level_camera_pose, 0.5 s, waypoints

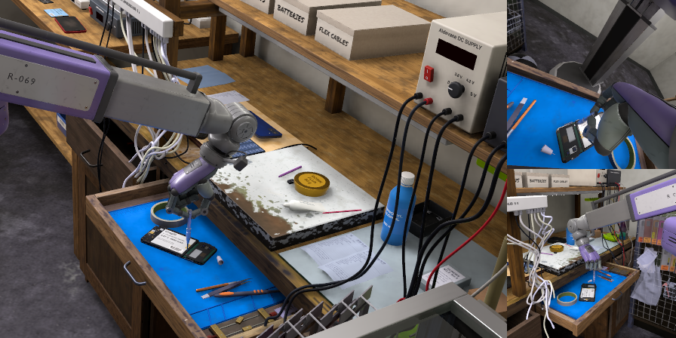R -50 837 1281, 11 99 -7, -96 9 -26, 0, tips 18 39 103, 19 55 103, 7 32 70, -8 29 64, -17 31 57. Camera 934, 5 48 88, 99 -10 0
R487709570511599493404509474000t500500500i500500500m500500500r500500500l500500500

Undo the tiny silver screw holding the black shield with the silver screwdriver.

R489707566512599491403509476000t503518486i503486490r499501499l501500501
